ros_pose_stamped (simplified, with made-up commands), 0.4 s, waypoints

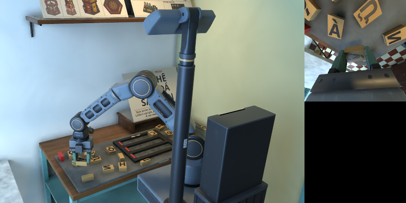R 392 366 81, 1 0 -100, -56 -83 0, 49. Base. Camera -711 695 790, 79 -50 -35, -52 -85 4
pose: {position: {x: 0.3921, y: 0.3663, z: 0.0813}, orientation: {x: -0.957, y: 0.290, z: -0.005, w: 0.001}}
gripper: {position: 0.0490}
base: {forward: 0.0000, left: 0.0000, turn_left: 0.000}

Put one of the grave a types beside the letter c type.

pose: {position: {x: 0.4243, y: 0.2653, z: 0.0870}, orientation: {x: -0.999, y: 0.029, z: -0.012, w: -0.003}}
gripper: {position: 0.0400}
base: {forward: 0.0002, left: 0.0000, turn_left: 0.000}
